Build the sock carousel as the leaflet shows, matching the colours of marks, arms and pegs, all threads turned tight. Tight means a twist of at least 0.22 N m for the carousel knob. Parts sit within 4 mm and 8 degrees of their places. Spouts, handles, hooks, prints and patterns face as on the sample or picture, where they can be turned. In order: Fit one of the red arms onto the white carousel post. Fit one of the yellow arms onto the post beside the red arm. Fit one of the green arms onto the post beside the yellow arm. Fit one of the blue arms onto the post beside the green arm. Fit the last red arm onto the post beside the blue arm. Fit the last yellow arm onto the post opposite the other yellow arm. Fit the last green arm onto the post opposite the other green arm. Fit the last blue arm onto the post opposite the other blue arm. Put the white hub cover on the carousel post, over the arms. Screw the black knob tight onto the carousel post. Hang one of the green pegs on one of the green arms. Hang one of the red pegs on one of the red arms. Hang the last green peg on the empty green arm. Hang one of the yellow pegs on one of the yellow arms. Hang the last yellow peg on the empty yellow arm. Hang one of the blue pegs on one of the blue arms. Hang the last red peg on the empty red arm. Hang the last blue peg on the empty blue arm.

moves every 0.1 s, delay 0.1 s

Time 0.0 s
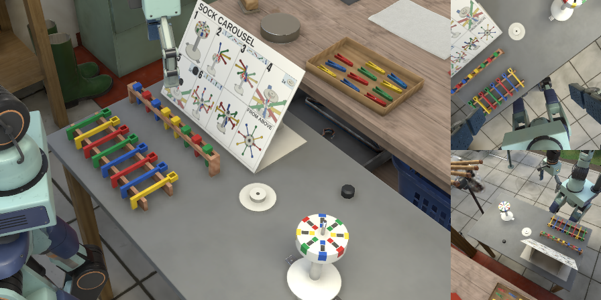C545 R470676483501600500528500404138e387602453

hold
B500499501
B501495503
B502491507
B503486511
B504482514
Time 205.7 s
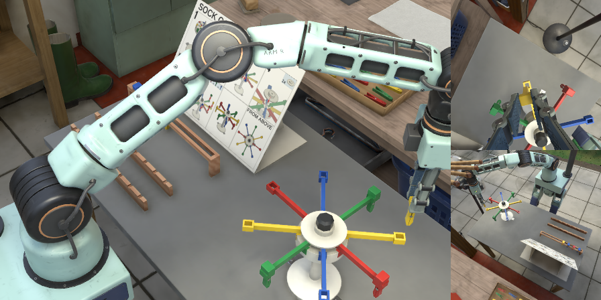C545 R585714434500600500491500400020e498643444

R497507500
R497511500e498502507
R496513500
R497514500
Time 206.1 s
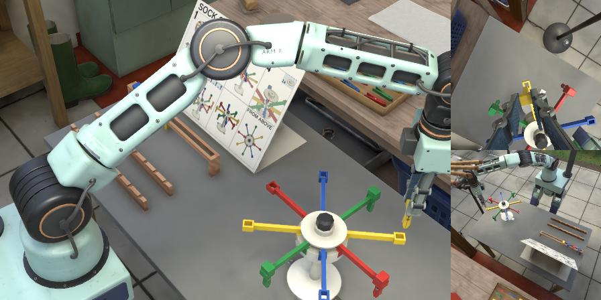C545 R584718434500600500491500400020e497643446

R499513500
R500514500
R500515500
R500518499500501500500
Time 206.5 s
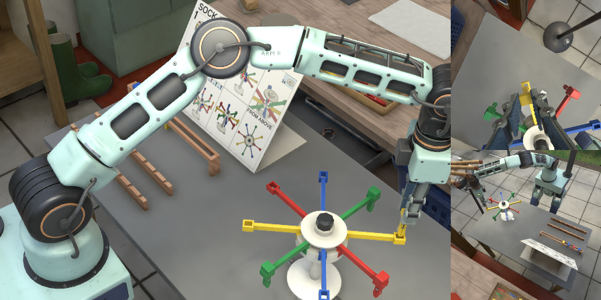C545 R584724434500600500491500400020e497644447

R500522499
R500523500
R500521500
R500515500
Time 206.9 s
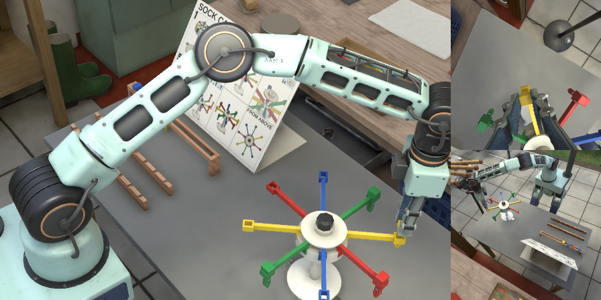C545 R584734434500600500490500400020e499647448

R500510500
R500505500
hold
hold
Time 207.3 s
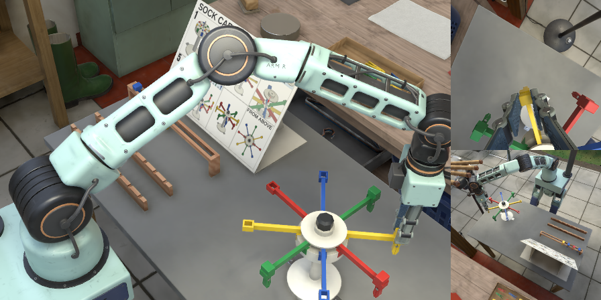C545 R584737434500600500490500400020e499648449

R500499500500500500516
hold
R500500500
hold
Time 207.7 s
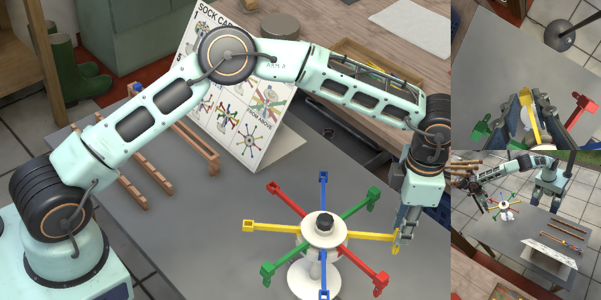C545 R584737434500600500490500400037e499648449

R500499500
R500494500
R499488501
R494483506
